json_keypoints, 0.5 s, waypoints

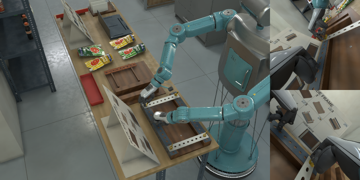R 650 -111 916, 17 2 -98, 98 9 17, 0, tips 21 44 80, 18 46 124, 6 44 75. L 643 47 906, 12 -14 -98, -63 76 -19, 0, tips 21 -44 80, 17 -50 125, 6 -44 75. Base. Camera 1116 948 2178, -26 -67 -70, -92 39 -3
{"right": {"points": [629.3, -114.1, 1034.0, 640.2, -112.0, 914.1, 659.8, -110.3, 917.5], "thumb": [21.2, 43.8, 80.3], "index": [17.6, 46.5, 124.1], "middle": [6.1, 43.8, 74.7]}, "left": {"points": [628.5, 64.4, 1023.8, 637.0, 54.6, 904.0, 649.5, 39.5, 907.8], "thumb": [20.8, -44.0, 80.2], "index": [16.9, -50.0, 125.1], "middle": [6.0, -43.6, 74.7]}, "base": [0.0, 0.0, 0.000]}

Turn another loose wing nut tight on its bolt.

{"right": {"points": [628.6, -107.6, 1040.3, 639.5, -106.6, 920.4, 659.2, -105.0, 923.9], "thumb": [21.9, 43.9, 80.8], "index": [16.4, 51.2, 125.3], "middle": [6.0, 43.8, 74.6]}, "left": {"points": [625.8, 64.4, 1027.8, 632.9, 56.4, 907.9, 645.5, 41.2, 911.3], "thumb": [21.5, -43.7, 81.0], "index": [17.6, -46.0, 123.5], "middle": [6.0, -43.6, 74.6]}, "base": [-0.1, -0.1, 0.000]}
